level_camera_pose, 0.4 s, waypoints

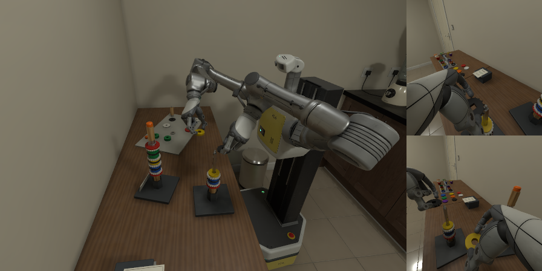R -6 447 767, 40 87 -30, -61 0 -80, 22, tips 15 24 123, 17 77 124, 7 49 67, -11 47 60. L 78 422 608, -48 87 11, 22 0 98, 27, tips 15 -20 123, 17 -79 124, 7 -49 67, -11 -47 60. Base. Camera 710, 1 52 85, 100 -2 0
R499612442540587470439500420022t500500500i500500500m500500500r500500500 L520605402452587511522500598027t500500500i500500500m500500500r500500500 B500500500

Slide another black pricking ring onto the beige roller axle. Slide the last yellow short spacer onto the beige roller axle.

R498612442539587470439500420006t499507499i501492497m500500501 L512606404451587511523500597012t501486496i502514495m500500501
